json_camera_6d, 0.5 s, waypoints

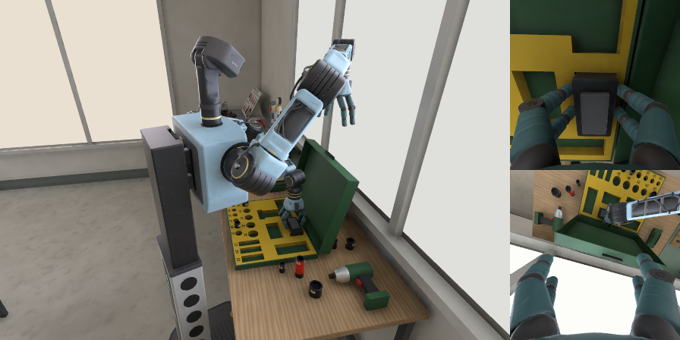R 286 -189 989, 1 89 45, -48 -39 79, 112, tips 19 -66 131, 19 66 131, -19 66 131, -19 -66 131. L 169 236 1239, 2 90 43, 98 -10 17, 53, tips 18 34 130, 19 -35 131, -19 -35 131, -19 34 131. Base. Camera 812, -1 -89 -45
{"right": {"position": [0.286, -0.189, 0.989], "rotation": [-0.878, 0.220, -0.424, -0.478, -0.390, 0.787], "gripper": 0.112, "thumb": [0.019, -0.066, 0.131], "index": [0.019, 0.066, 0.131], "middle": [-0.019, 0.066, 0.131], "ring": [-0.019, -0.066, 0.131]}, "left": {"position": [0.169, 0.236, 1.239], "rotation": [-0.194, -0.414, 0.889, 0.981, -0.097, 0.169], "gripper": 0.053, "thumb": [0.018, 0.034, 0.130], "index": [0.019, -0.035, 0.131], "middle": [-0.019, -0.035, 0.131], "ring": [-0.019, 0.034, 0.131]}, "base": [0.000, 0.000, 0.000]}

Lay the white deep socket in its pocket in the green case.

{"right": {"position": [0.286, -0.189, 0.989], "rotation": [-0.878, 0.221, -0.424, -0.478, -0.390, 0.787], "gripper": 0.112, "thumb": [0.019, -0.066, 0.131], "index": [0.019, 0.066, 0.131], "middle": [-0.019, 0.066, 0.131], "ring": [-0.019, -0.066, 0.131]}, "left": {"position": [0.169, 0.230, 1.237], "rotation": [-0.194, -0.410, 0.891, 0.981, -0.098, 0.168], "gripper": 0.062, "thumb": [0.018, 0.039, 0.130], "index": [0.019, -0.039, 0.131], "middle": [-0.019, -0.039, 0.131], "ring": [-0.019, 0.039, 0.131]}, "base": [0.000, 0.000, 0.000]}
